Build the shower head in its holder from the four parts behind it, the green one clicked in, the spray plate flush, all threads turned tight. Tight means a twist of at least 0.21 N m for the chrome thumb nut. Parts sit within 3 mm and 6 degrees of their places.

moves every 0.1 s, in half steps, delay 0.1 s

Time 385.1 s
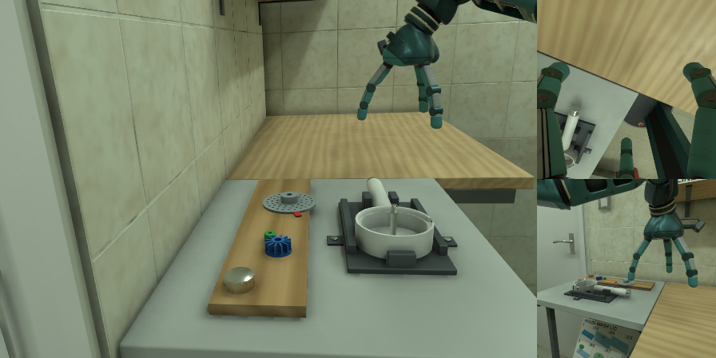C518 R563536449500600503598500480148t500416653i573542653m427542653e609488385

hold
B505500494
B517500479
B532499461
R494504504 B540498450
R492506506 B537498454
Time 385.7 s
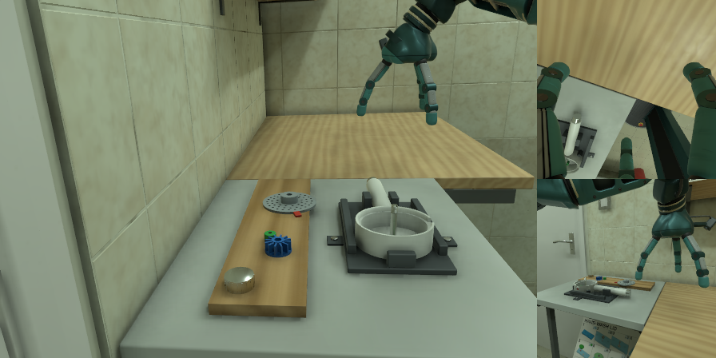C518 R564536459500600503596501471148t500416653i573542653m427542653e602488391

B525499470
hold
R511492493
hold
hold
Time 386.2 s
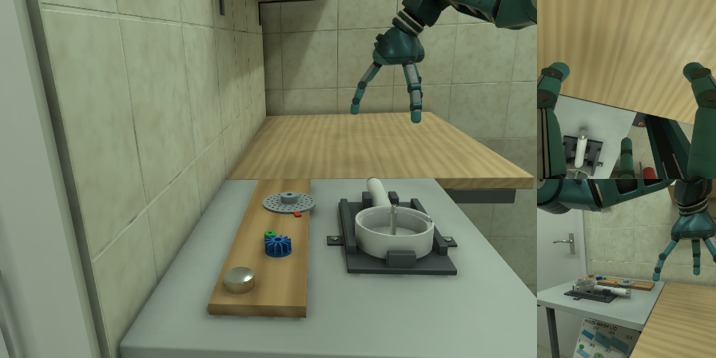C518 R564535465500600503594501466148t500416653i573542653m427542653e598488395

hold
hold
hold
hold
hold
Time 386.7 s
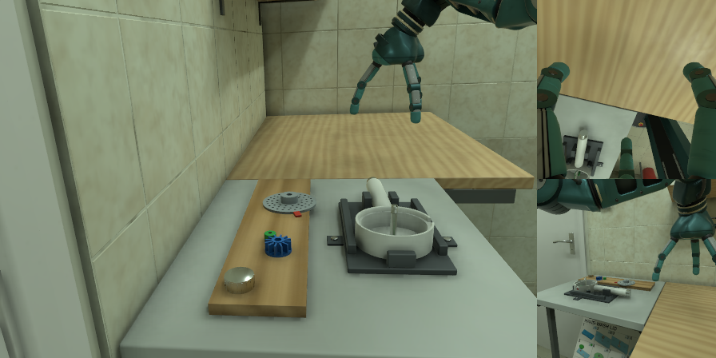C518 R563536465501600503594500466148t500416653i573542653m427542653e598488395

hold
R497494497508492503500t500502500i499499500m501499500
R494488492517480506500t500507500i494497500m506497500
R497486484530462510500t500512500i490494500m510494500
R498486476542448512500t500511500i490494500m510494500
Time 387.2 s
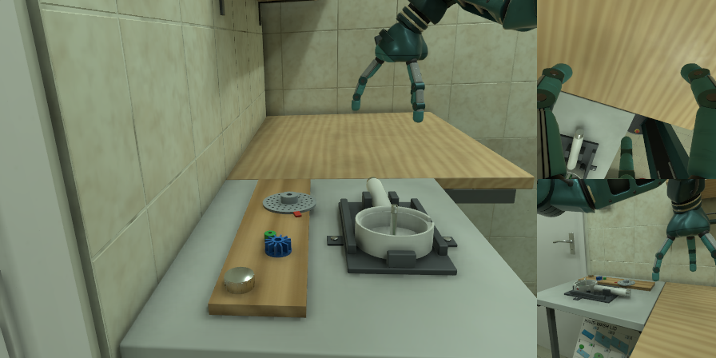C518 R562534464495599514598508481137t500423653i567538653m434538653e601491390

R497490472548442508500t500508500i491495500m509495500
R495492473548440502500t500505500i491495500m509495500
R490496473548438495500t500504500i491495500m509495500
R489498475548438491500t500506500i491495500m509495500
R490498473546438484500t500507500i491495500m509495500
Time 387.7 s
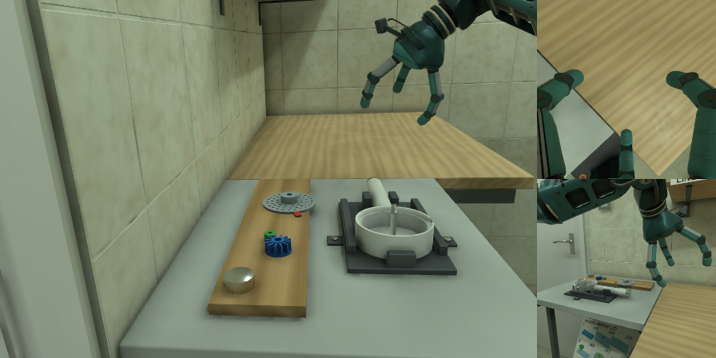C518 R560532458478587545594507533111t500433653i554531653m446531653e605496377

R492496474546440478500t500508500i490494500m510494500
R491498471543440473500t500508500i490494500m510494500
R489498471541440467500t500508500i490494500m510494500
R488498473538440462500t500508500i490494500m510494500
R488500473535440459500t500508500i489494500m511494500
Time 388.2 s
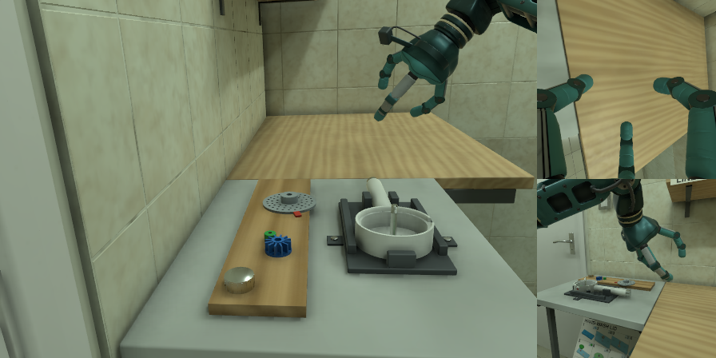C518 R557530450466571562555462574077t500447653i538522653m462522653e607498367

R489500471530440455500t500510500i489494500m511494500
R489500471529440453500t500512500i495497500m505497500
R489498471529440453500t500512500i496498500m504498500
R489500471527440452500t500509499i498499499m502499499
R489500471527440452500t500508498i487493496m513493496
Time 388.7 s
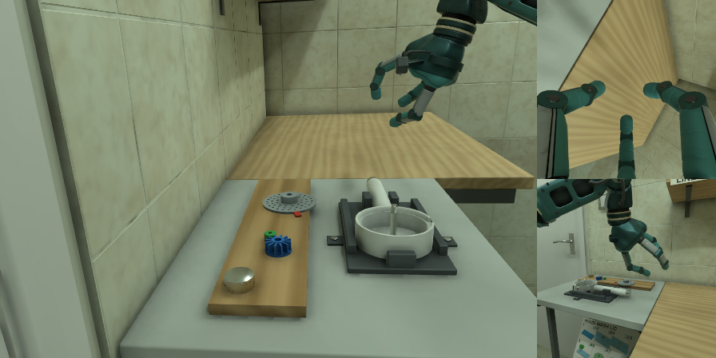C518 R554530443461569561489431572051t500464653i528516653m472516653e605498365

R488500473528440455500t500503500i499500500m501500500
R489502471530440455500t500504499i496498499m504498499
R489502471530440455500t500501501i505503502m495503502
R489502471532440456500
R489502471532440456500
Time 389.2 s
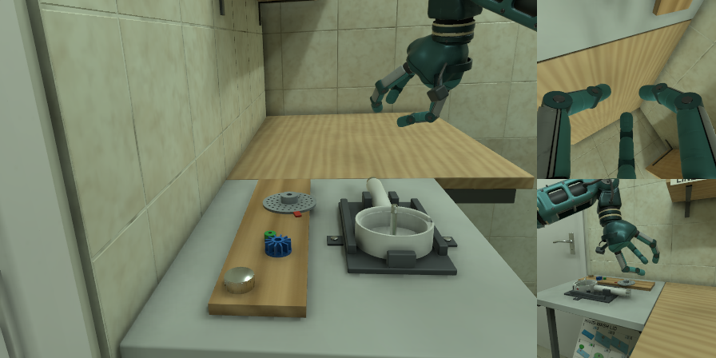C518 R551531435457570557431434529044t500468652i525515652m475515652e606499361

R489504471532440456500i502501500m498501500
R489504471530440455500
R488504473528438457500
R488504473524438455500
R488504473522438455500
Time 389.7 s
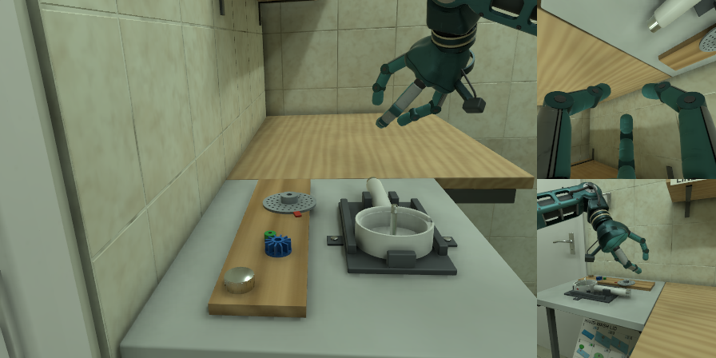C518 R548532427455574551411467469047t500468653i527516653m473516653e611499355

R489506471520436454500
R488506473517434455500
R488506473515434456500
R490508473512434458500
R489510475510434459500
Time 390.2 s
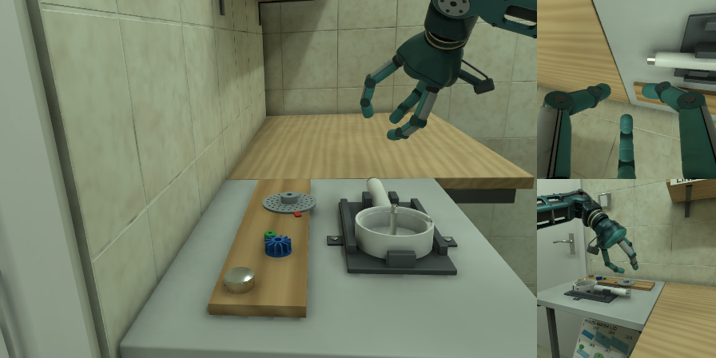C518 R546533420460583539435505424047t500468653i527516653m473516653e614499354

R489512477507438462500
R490516480505444466500
R493518485504458476500
R495516490501474485500
R499510496500488494500
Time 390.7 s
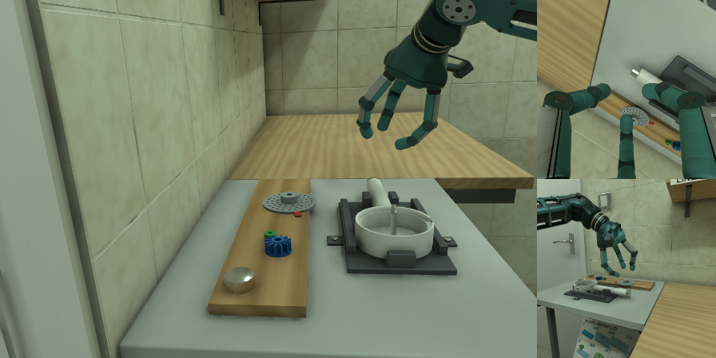C518 R543538415471592526484522404047t500468653i527516653m473516653e615499353

R501502498
hold
hold
R489490488496502499500
R478482471492502499500
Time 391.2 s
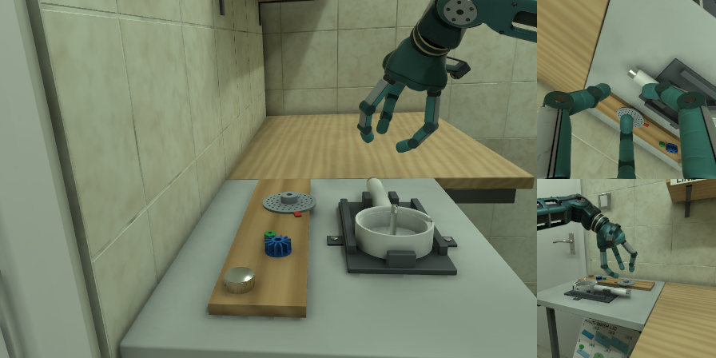C518 R543538414471592525486522404047t500468653i527516653m473516653e616499353

R456484445487504500500
R434492420483508500500
R425502404480510504500
R424510400481510506500
R424518400483510507500
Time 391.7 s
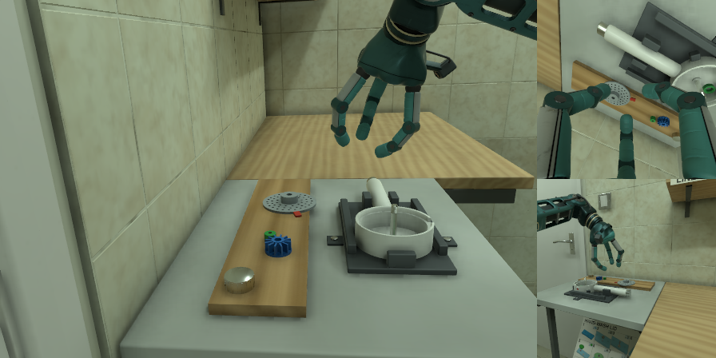C518 R529536396471595515479509403047t500468653i527516653m473516653e606499356

R424522402485510507500
R426526403485508506500
R429528406485508506500
R433534411485508506500
R441538425486508504500
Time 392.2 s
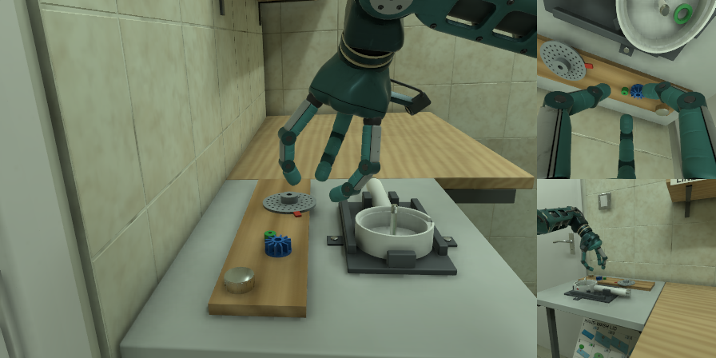C518 R508544367466594505470494405047t500468653i527516653m473516653e587496353

R461534448490504503500
R480528472495502502500
R493516489
hold
hold
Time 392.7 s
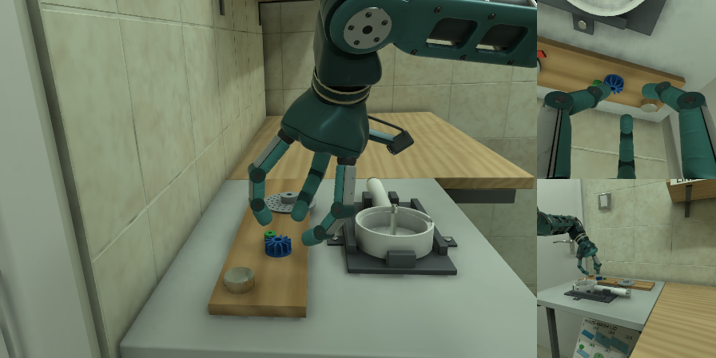C518 R502549360465594502468490406047t500468653i527516653m473516653e582494351

hold
R496510501499500485500
R491518501498500470500
R485524501498500461500
R484528503497500459500
R489530502497500465500
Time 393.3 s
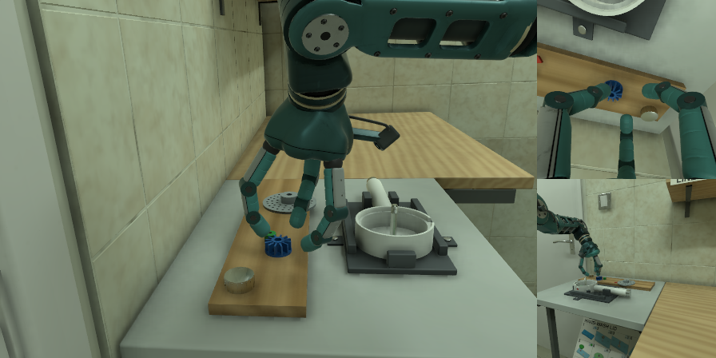C518 R501553360482598501466495406047t500468653i527516653m473516653e571489350

R494532500500500477500
R500530500499500489500
R503520499
R504512501
hold
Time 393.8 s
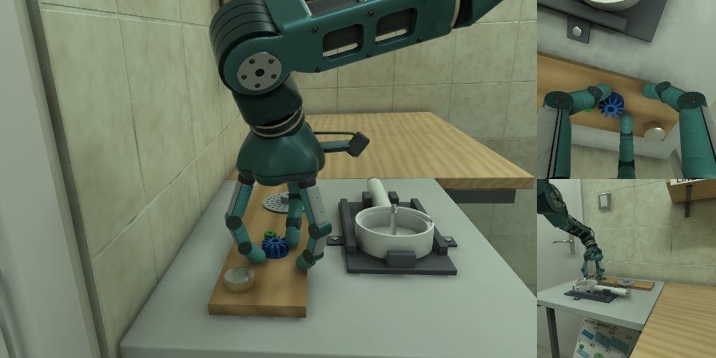C518 R499559360500600500466500406047t500468652i527516652m473516652e555478350

hold
R502500501499498502500
R504490499500494506500
R504486499502486520500
R509488499505478534500
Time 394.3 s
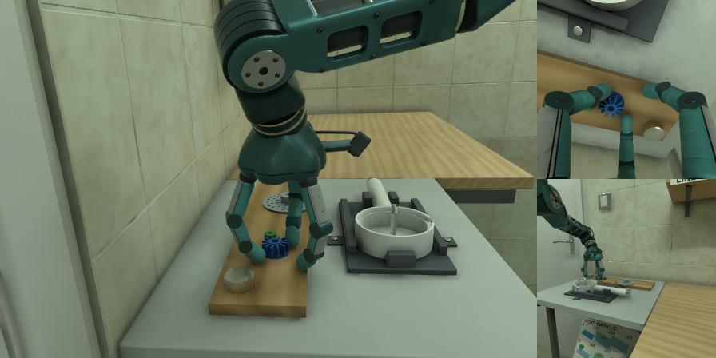C518 R499559360498600500468499405047t500468653i527516652m473516652e558481350

R511488499508466539500
R509486499512452538500
R507486498519440530500
R505488498525432515500
R503488497526428505500
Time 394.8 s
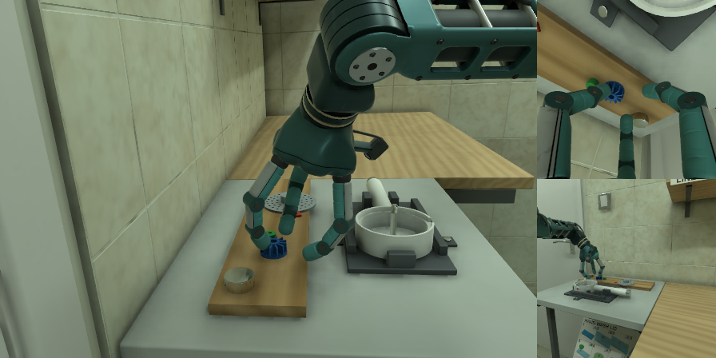C518 R501554360467594502510506401047t500468653i527516652m473516652e588496351

R505488498526428498500
R507490498524432498500
R504490499522436497500
R504492499519446500500
R503494499514464503500
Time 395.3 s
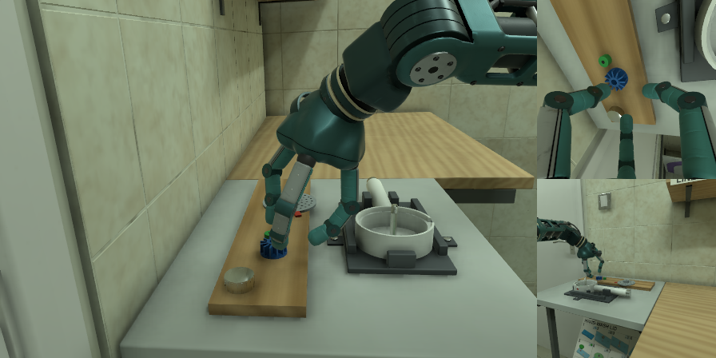C518 R502551359467594502565524428047t500468653i527516652m473516652e599498354

R502498501508480503500
R500500500
hold
hold
hold
